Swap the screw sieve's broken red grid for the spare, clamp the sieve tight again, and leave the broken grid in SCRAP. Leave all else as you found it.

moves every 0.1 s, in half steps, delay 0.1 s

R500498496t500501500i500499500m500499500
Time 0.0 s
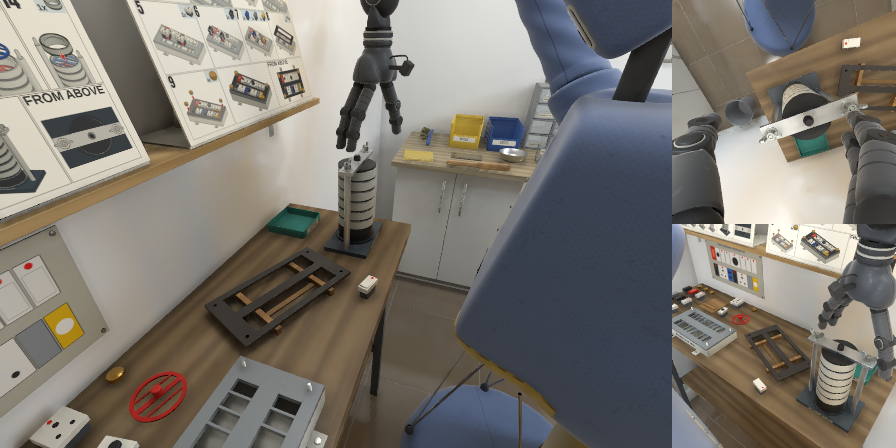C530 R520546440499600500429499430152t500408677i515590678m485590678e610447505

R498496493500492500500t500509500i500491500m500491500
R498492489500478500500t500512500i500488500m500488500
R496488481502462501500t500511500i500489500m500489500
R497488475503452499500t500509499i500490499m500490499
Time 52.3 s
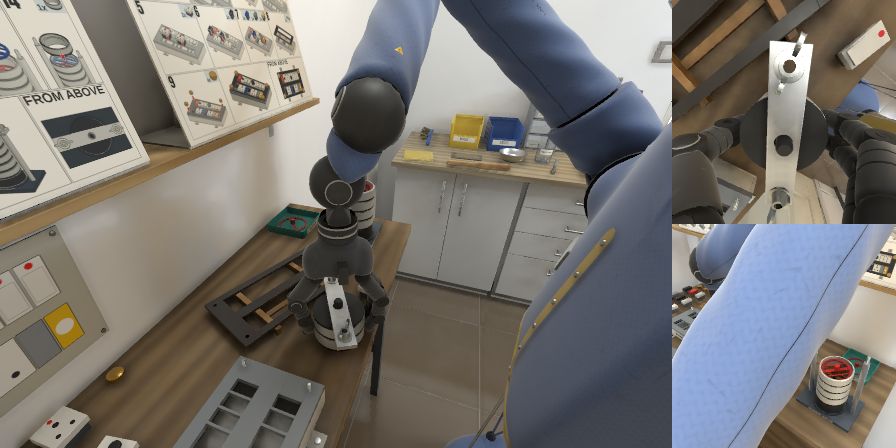C530 R499606353500600500599500517083t500446677i515552678m485552678e542460435

Rt500506500i500495500m500497500
Rt500516499i500487499m500487499
hold
Rt500515499i500486499m500488499
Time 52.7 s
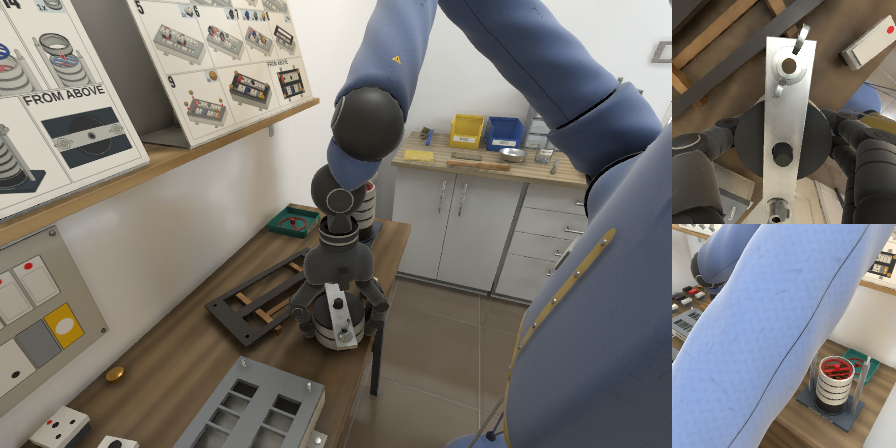C530 R499608354500600500599500517082t500446677i515551678m485550678e541461435

R499496497
R499494497
R501490498
R501486498
R501484498
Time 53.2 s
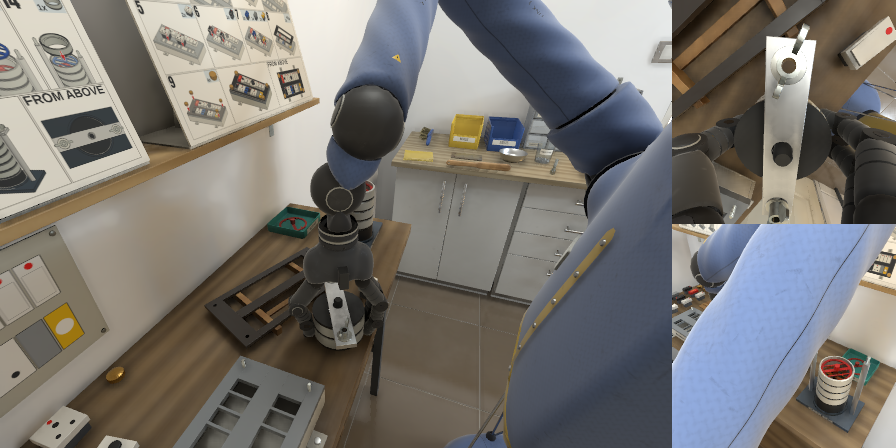C530 R499608354500600500599500517081t500446677i515550678m485549678e541461435

R501486498
hold
hold
R500496496
hold
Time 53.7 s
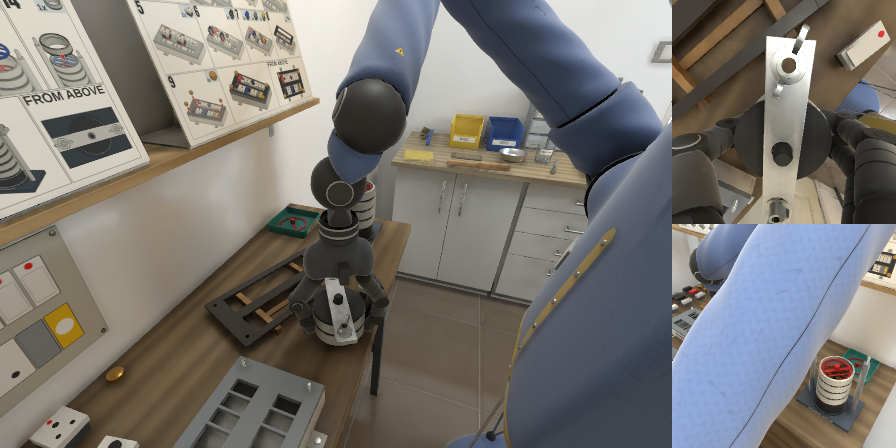C530 R499606354500600500599500517081t500446677i515550678m485549678e542460435

R503492499500502500500
R508472512500506500500
R517448528500510500500
R534434550500514500500e574466552
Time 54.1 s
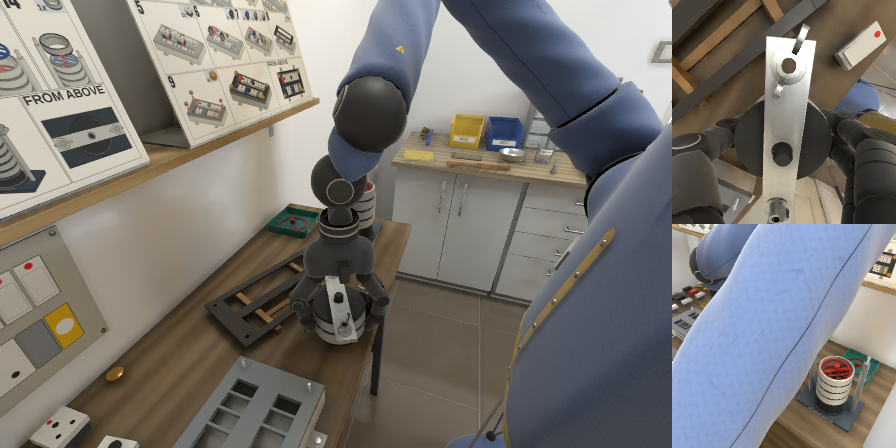C530 R500604355500600500599500515081t500446677i515550678m485549678e544459437

R546432569500516500500e591466565
R552434580501516498500e600470573
R552436582501514498500e603476572
R552438582501514498500e606480569
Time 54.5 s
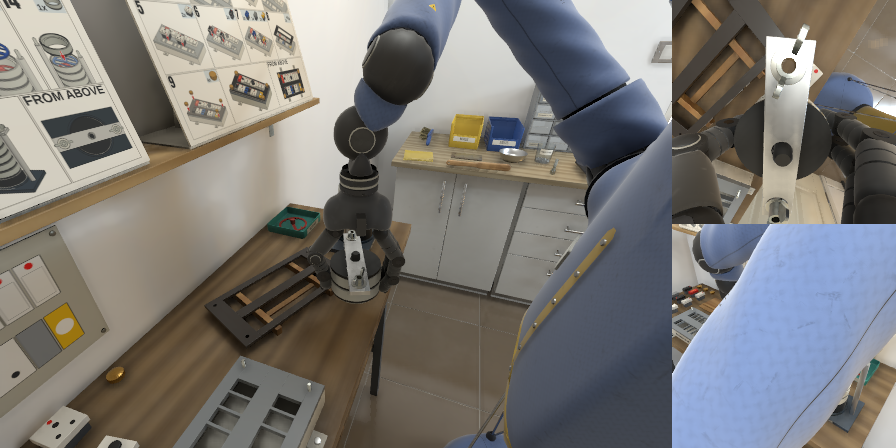C530 R508591368499600499600501504081t500446677i515550678m485549678e562452450

R552438582501516498500e612482565
R552438582503516499500e616488560
R552438582503514499500e616492556
R549438583501514498500e618496550
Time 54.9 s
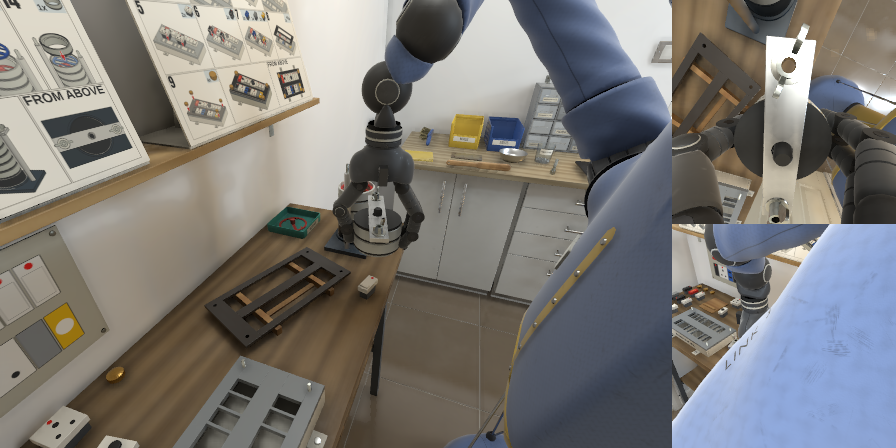C530 R519579386499600499600501493081t500446677i515550678m485549678e586448464

R548438585501516498500e617498546
R541442589503516499500e609506540
R528446594503516499500e598510534
R504458600503516499500e571514527
